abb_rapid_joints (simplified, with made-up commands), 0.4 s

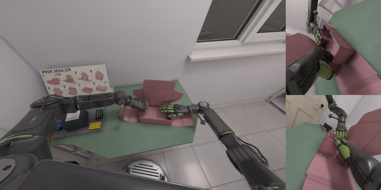R joints 34 30 -37 60 112 -79 -92, 457 -130 785, -11 51 -86, 2 86 51, 29, tips 55 104 75, 27 143 97, 4 153 102, -17 144 98, -40 123 85. L joints 60 43 -86 102 67 -36 -38, 468 80 817, 37 1 -93, -1 100 1, 27, tips 15 -26 124, 21 -68 125, 4 -68 125, -13 -68 121, -27 -70 110. Torso joints 439. Base. Head 9 49. Camera 98 12 1405, 65 10 -75, 15 -99 0
T_ROB_R: MoveAbsJ [33.6,29.5,-37.3,59.8,111.8,-78.6,-91.7], v10, fine, tool0;
T_ROB_R: g_MoveTo 29.5;
T_ROB_R: Set_thumb [55.4,103.7,74.8];
T_ROB_R: Set_index [26.7,143.3,96.9];
T_ROB_R: Set_middle [4.1,153.0,102.1];
T_ROB_R: Set_ring [-17.3,144.5,97.5];
T_ROB_R: Set_little [-40.1,122.9,85.0];
T_ROB_L: MoveAbsJ [59.6,43.1,-86.2,101.6,67.4,-36.2,-38.2], v10, fine, tool0;
T_ROB_L: g_MoveTo 26.6;
T_ROB_L: Set_thumb [14.9,-26.0,123.8];
T_ROB_L: Set_index [20.8,-67.7,125.2];
T_ROB_L: Set_middle [3.7,-67.5,125.0];
T_ROB_L: Set_ring [-13.0,-67.8,121.2];
T_ROB_L: Set_little [-27.2,-69.6,109.7];
Set_torso [438.6];
Set_base [0.0,0.0,0.0];
Set_head [8.5,48.6];

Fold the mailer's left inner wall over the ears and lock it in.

T_ROB_R: MoveAbsJ [33.8,28.9,-38.3,58.0,110.9,-78.9,-91.2], v30, fine, tool0;
T_ROB_R: g_MoveTo 31.0;
T_ROB_R: Set_thumb [55.4,102.7,76.4];
T_ROB_R: Set_middle [4.1,153.2,101.9];
T_ROB_R: Set_ring [-18.0,144.7,98.1];
T_ROB_R: Set_little [-40.4,118.4,90.1];
T_ROB_L: MoveAbsJ [65.0,50.0,-80.5,104.5,90.3,-45.3,-46.5], v200, fine, tool0;
T_ROB_L: g_MoveTo 26.8;
T_ROB_L: Set_thumb [14.8,-25.6,123.8];
T_ROB_L: Set_index [20.7,-67.8,125.2];
T_ROB_L: Set_middle [3.7,-68.2,125.0];
T_ROB_L: Set_ring [-13.0,-67.9,121.2];
T_ROB_L: Set_little [-27.2,-69.9,109.7];
Set_base [0.1,0.0,0.0];
Set_head [8.4,48.7];
